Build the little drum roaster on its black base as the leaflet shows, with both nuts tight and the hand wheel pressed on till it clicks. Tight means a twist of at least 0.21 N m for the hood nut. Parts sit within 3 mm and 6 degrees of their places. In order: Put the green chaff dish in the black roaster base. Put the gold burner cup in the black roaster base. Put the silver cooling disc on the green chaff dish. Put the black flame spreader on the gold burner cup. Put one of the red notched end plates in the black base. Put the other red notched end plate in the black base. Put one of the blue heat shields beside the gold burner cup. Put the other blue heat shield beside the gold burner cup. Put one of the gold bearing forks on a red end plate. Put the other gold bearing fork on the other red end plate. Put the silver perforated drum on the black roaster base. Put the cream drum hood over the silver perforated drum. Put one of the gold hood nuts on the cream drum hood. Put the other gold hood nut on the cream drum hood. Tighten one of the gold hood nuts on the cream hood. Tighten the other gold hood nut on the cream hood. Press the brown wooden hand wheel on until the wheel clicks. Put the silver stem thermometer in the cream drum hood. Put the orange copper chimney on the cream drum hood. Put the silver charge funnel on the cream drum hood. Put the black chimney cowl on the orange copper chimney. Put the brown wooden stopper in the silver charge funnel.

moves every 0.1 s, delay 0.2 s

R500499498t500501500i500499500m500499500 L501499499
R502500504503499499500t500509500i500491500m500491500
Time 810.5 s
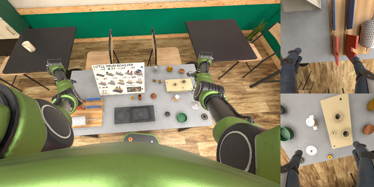C566 R605712363500600500508500600126t500425646i512574647m488574647e581627303 L363712345500600500492500400126t500575645i512426647m488426647e414636294

R505503513508499498500t500512500i500488500m500488500
R511507509512496496500t500511499i500489499m500489499
R517510495513493496500t500504500i500501500m500501500
R522513472511490495500t500508501i500494501m500494501
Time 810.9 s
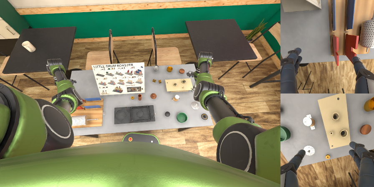C566 R606712366501600505507495600111t500435646i512563647m488563647e581627303 L363712345500600500492500400126t500575645i512426647m488426647e414636295

R525513453508488495500t500504500i500495500m500495500
R524513440504488495500t500508501i500493501m500493501
R522512434501489496500t500518500i500487501m500487501
R519512432498490497500t500502500i500499500m500499500
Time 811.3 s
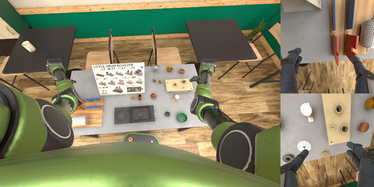C566 R614717358505598517495483598098t500442646i512557647m488557647e579639289 L363712345500600500492500400126t500575645i512426647m488426647e414636294

R516511432496491498500t500493499i500503499m500503499
R513510431494492499500t500489499
R511509431493494500500
R509508430492495501500
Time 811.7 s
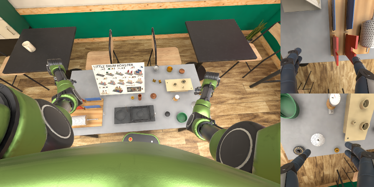C566 R620720336506599516483485597092t500445646i512555647m488555647e575649271 L363712346500600500492500400126t500575645i512426647m488426647e414636295

R507508430492496502500
R506508429492496503500
R505508429492497503500
R507508430493496503500
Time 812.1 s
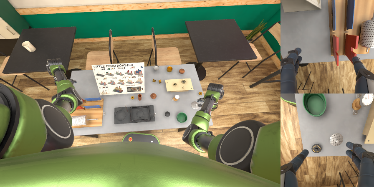C566 R623723313504600508478493597098t500442646i512557647m488557647e570654256 L363712346500600500492500400126t500575645i512426647m488426647e414636295

R509509432495495502500
R509509440496495502500
R509508451498495501500
R507506468
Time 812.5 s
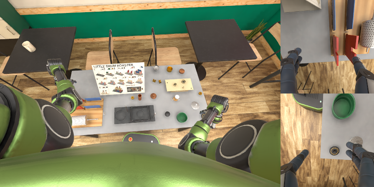C566 R626726291500600502473499596098t500442646i512557647m488557647e564656246 L363712346500600500492500400126t500575645i512426647m488426647e414636295

R504503482499498499500
hold
hold
hold
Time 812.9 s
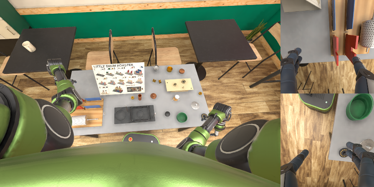C566 R628728281500600500469500595098t500442646i512557647m488557647e560656241 L363712346500600500492500400126t500575645i512426647m488426647e414636296

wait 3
R501500499
hold
hold
B501501501
R501500498 B505509507
B511522517
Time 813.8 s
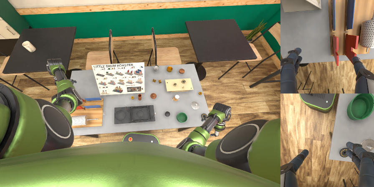C566 R628728280500600500469500595098t500442646i512557647m488557647e560656241 L363712346500600500492500400126t500575645i512426647m488426647e414636295

B517535526
B522545533
B524549536
R496498501 B523548536
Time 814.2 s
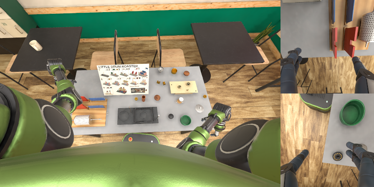C566 R626729282499600500469500595098t500442646i512557647m488557647e556656242 L361711347499600500492500400126t500575645i512426647m488426647e410635298

B519541531
B514530523
L507493493 B507515512
hold
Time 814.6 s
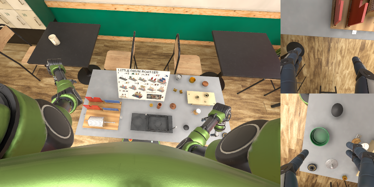C567 R630727279501600499469501595098t500442646i512557647m488557647e563656238 L365713345501600499492499400126t500575645i512426647m488426647e417635293

hold
hold
hold
hold
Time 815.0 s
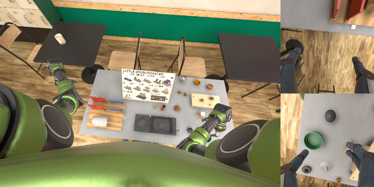C566 R629728280500600500469500595098t500442646i512557647m488557647e561656241 L364711346500600500492500400126t500575645i512426647m488426647e415637295

hold
hold
hold
hold
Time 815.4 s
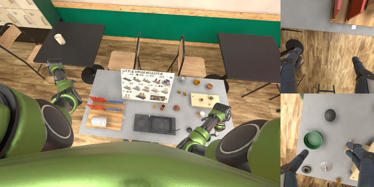C566 R629728280500600500469501595098t500442646i512557647m488557647e560656240 L363712346500600500492500400126t500575645i512426647m488426647e414635295

hold
hold
hold
R500500497
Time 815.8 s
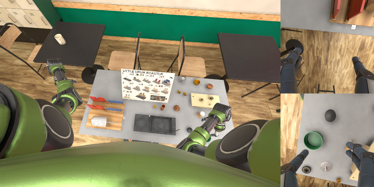C566 R628728280500600500469500595098t500442646i512557647m488557647e560656241 L363712346500600500492500400126t500575645i512426647m488426647e414636295

R503504486
R507511473
R510521460
R510528455
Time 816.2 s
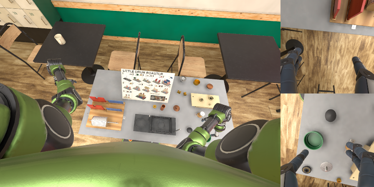C566 R629728279500600500469500595098t500442646i512557647m488557647e560656240 L363712346500600500492500400126t500575645i512426647m488426647e414636295

R508530465
R505527479
R502519491
hold
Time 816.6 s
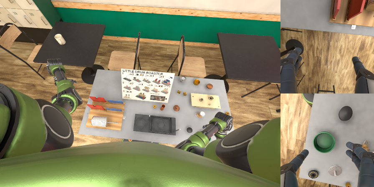C566 R632736267500600500469500595098t500442646i512557647m488557647e557656239 L363712346500600500492500400126t500575645i512426647m488426647e414636296

hold
hold
hold
hold
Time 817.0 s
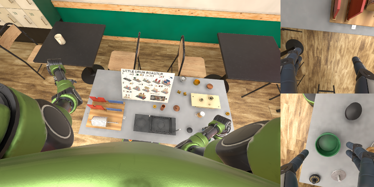C566 R632741265500600500469500595098t500442646i512557647m488557647e558656239 L363712346500600500492500400126t500575645i512426647m488426647e414636295

hold
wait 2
R501507499
R501515500
R501522500
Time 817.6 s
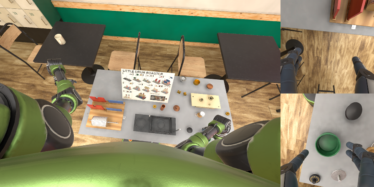C566 R632741265500600500469500595098t500442646i512557647m488557647e558656239 L363712346500600500492500400126t500575645i512426647m488426647e414636295

R500524500
R500521500
R500516500501500500500
hold
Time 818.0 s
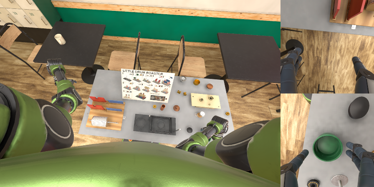C566 R633748265500600500469500595098t500442646i512557647m488557647e560656240 L363712346500600500492500400126t500575645i512426647m488426647e414636295

R500504499
hold
hold
Rt500504500i500497500m500497500
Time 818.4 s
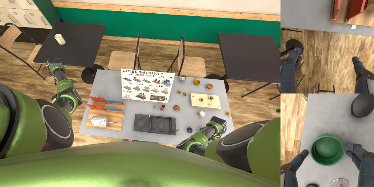C566 R633751265500600500469500595098t500442646i512557647m488557647e562656241 L363712346500600500492500400126t500575645i512426647m488426647e414636295

Ri500496500m500496500
Rt500504500
Rt500504500i500496500m500496500
Rt500505500i500496500m500496500
Ri500496500m500496500
Rt500505500i500496500m500496500
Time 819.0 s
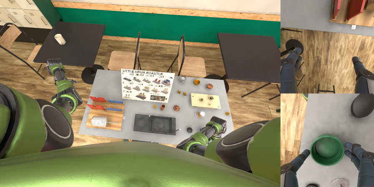C566 R633751265500600500469500595089t500447646i512553647m488553647e562656241 L363712346500600500492500400126t500575645i512426647m488426647e414636295

Rt500505500i500496500m500496500
Rt500499500i500496500m500496500
Rt500499500i500496500m500501500
Rt500506500m500496500
Rt500515499i500493500m500491500
R500497499t500520498i500488499m500487499
R499484500500499500500m500487499
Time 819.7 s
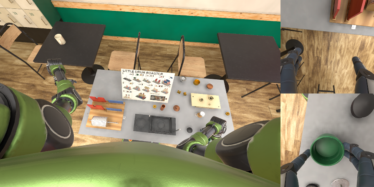C566 R633751265500600500469500595079t500451646i512547647m488548647e562656241 L363712346500600500492500400126t500575645i512426647m488426647e414636295

R496469503500497500500t500518498i500485499m500485499
R483458514500491500500
R468454525500483500500
R452462535500475500500
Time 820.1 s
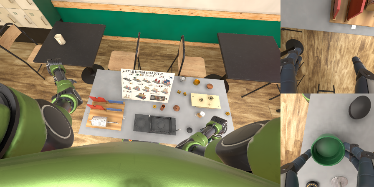C566 R632747265500600500468500595076t500454645i512547647m488547647e559656240 L363712346500600500492500400126t500575645i512426647m488426647e414636295

R442473540500470500500
R436482541501468501500
R433487540501467501500
R432489539501466501500
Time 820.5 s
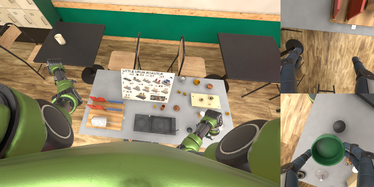C566 R619734275501600500447501585076t500454645i512547647m488547647e551655231 L363712346500600500492500400126t500575645i512426647m488426647e414636295

R431490538501466501500
R429490536501466502500
R428490534501466502500
R427490532501466502500
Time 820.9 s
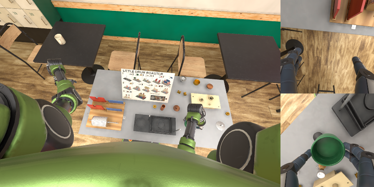C566 R597730289501600500419501559076t500454645i512547647m488547647e552654221 L363712346500600500492500400126t500575645i512426647m488426647e414636295

R426490531500466501500
R426490530500466501500
R425490528500466501500
R424490525500466502500
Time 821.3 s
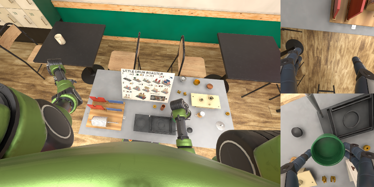C566 R570726301501600500402501520076t500454645i512547647m488547647e562654221 L363712346500600500492500400126t500575645i512426647m488426647e414636296

R423489523501466502500
R422489521500466502500
R421490518500466501500
R421490515500466501500
